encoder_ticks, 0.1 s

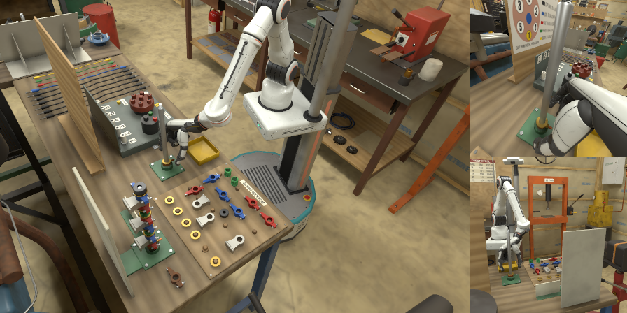R joints -34 23 118 -81 53 147, 617 187 74, 39 17 -90, 41 -91 0, 56, tips 22 13 177, 22 119 178, 9 61 105, -14 57 94, -30 55 84. Torso joints 502. Base. Camera 755 1105 983, -30 -64 -71, -93 35 8
1665,2305,3392,1126,2646,3718,56,22,13,177,22,119,178,9,61,105,-14,57,94,-30,55,84,502,0,0,2048

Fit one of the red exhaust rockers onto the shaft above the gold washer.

1641,2297,3371,1176,2716,3687,43,22,22,177,22,107,178,9,62,105,-14,57,94,-30,55,84,502,0,0,2048
